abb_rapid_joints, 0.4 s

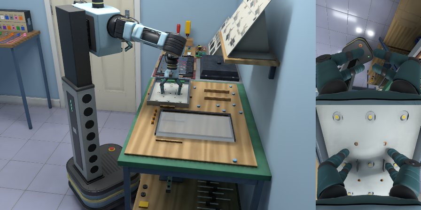R joints 77 71 -108 122 -110 78 100, 325 -306 40, -14 -15 -98, -71 70 0, 80, tips 19 -48 131, 19 48 131, -19 48 131, -19 -48 131. L joints 81 77 -98 125 -102 78 19, 372 289 113, 0 0 -100, 86 -51 0, 15, tips 19 16 109, 19 -15 109, -19 -15 109, -19 16 109. Torso joints 734. Base. Camera -683 -1479 777, 54 70 -47, 79 -61 2
T_ROB_R: MoveAbsJ [76.5,70.9,-108.4,121.7,-109.5,78.4,100.0], vmax, fine, tool0;
T_ROB_R: g_MoveTo 79.9;
T_ROB_R: Set_thumb [18.8,-48.0,131.2];
T_ROB_R: Set_index [18.6,48.1,131.0];
T_ROB_R: Set_middle [-18.6,48.0,130.7];
T_ROB_R: Set_ring [-18.6,-48.1,130.8];
T_ROB_L: MoveAbsJ [80.7,77.0,-97.6,125.3,-101.6,77.7,18.8], vmax, fine, tool0;
T_ROB_L: g_MoveTo 14.6;
T_ROB_L: Set_thumb [18.6,15.6,109.0];
T_ROB_L: Set_index [18.6,-15.2,109.1];
T_ROB_L: Set_middle [-18.6,-15.4,109.3];
T_ROB_L: Set_ring [-18.6,15.6,109.3];
Set_torso [734.3];
Set_base [0.0,0.0,0.0];

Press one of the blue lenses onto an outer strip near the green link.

T_ROB_R: MoveAbsJ [76.6,70.9,-108.3,121.4,-109.3,78.4,99.6], vmax, fine, tool0;
T_ROB_R: g_MoveTo 80.4;
T_ROB_R: Set_thumb [18.7,-48.2,131.2];
T_ROB_R: Set_index [18.6,48.5,131.0];
T_ROB_R: Set_middle [-18.6,47.7,130.8];
T_ROB_R: Set_ring [-18.6,-47.7,131.2];
T_ROB_L: g_MoveTo 14.9;
T_ROB_L: Set_thumb [18.6,15.8,109.1];
T_ROB_L: Set_index [18.6,-15.4,109.2];
T_ROB_L: Set_middle [-18.6,-15.6,109.4];
T_ROB_L: Set_ring [-18.6,15.8,109.5];
Set_base [-0.2,-0.1,0.0];
